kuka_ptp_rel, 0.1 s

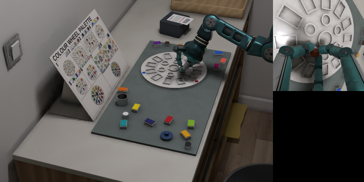R joints 10 1 107 30 -90 69, 491 -37 59, 50 -22 -84, 2 -96 27, 16, tips 0 -20 152, 7 4 148, -18 11 152. Torso joints 776. Base. Camera 104 1583 1121, 28 -76 -58, -94 -33 -3

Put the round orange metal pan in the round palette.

PTP_REL {A1 -0.06, A2 -0.15, A3 -0.35, A4 -0.01, A5 0.47, A6 -0.21}
GRIP(1.3)
